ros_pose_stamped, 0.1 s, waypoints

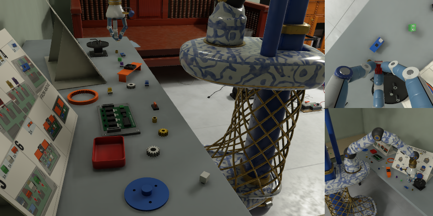R 519 -283 94, -2 0 -100, 84 54 -2, 9, tips 0 -14 147, 11 7 147, -10 5 147. Base. Camera 290 1082 427, 0 -89 -46, -100 -1 3
pose: {position: {x: 0.5188, y: -0.2829, z: 0.0939}, orientation: {x: -0.481, y: -0.877, z: 0.006, w: 0.007}}
gripper: {position: 0.0094}
thumb: {thumb_x: 0.0000, thumb_y: -0.0144, thumb_z: 0.1469}
index: {index_x: 0.0107, index_y: 0.0066, index_z: 0.1469}
middle: {middle_x: -0.0097, middle_y: 0.0054, middle_z: 0.1466}
base: {forward: 0.0000, left: 0.0000, turn_left: 0.000}

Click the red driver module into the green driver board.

pose: {position: {x: 0.5107, y: -0.2276, z: 0.1067}, orientation: {x: -0.478, y: -0.878, z: 0.004, w: 0.011}}
gripper: {position: 0.0000}
thumb: {thumb_x: 0.0000, thumb_y: -0.0082, thumb_z: 0.1443}
index: {index_x: 0.0030, index_y: 0.0017, index_z: 0.1425}
middle: {middle_x: -0.0023, middle_y: 0.0016, middle_z: 0.1425}
